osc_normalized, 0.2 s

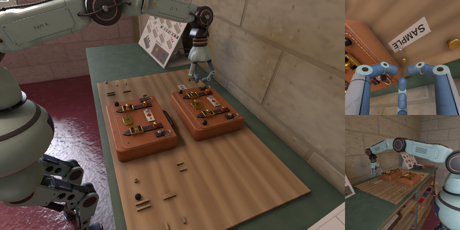R 626 -278 69, -8 -20 -98, 99 10 -10, 21, tips 0 -19 132, 16 9 132, -16 9 133. Base. Camera 22 -775 503, 52 57 -63, 75 -66 3

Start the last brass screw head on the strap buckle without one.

[0.006, 0.004, -0.049, 0.000, 0.000, 0.000, 0.70, 0.000, 0.000, 0.000, 0.000, 0.000, 0.000, 0.000, 0.000, 0.000, 0.000, 0.000, 0.000]
